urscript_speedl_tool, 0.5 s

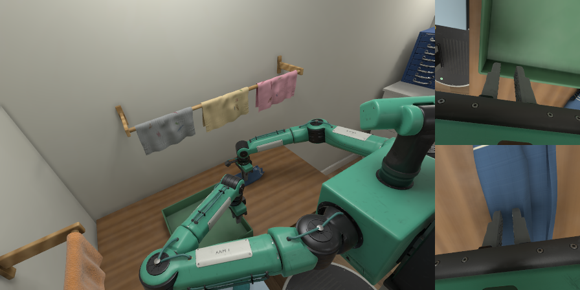R 39 909 881, -1 100 0, -46 -1 89, 16. L -24 817 558, 0 100 0, -46 0 89, 22. Base. Camera 1730, -8 60 80, 99 13 0

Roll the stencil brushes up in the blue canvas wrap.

speedl(in_tool([0.001, 0.013, 0.002, 0.00, 0.00, 0.00]), a=5) # right
rq_move(219) # right
speedl(in_tool([0.000, 0.000, 0.000, 0.00, 0.00, 0.00]), a=5) # left
rq_move(204) # left
set_base([0.000, 0.000, 0.000])
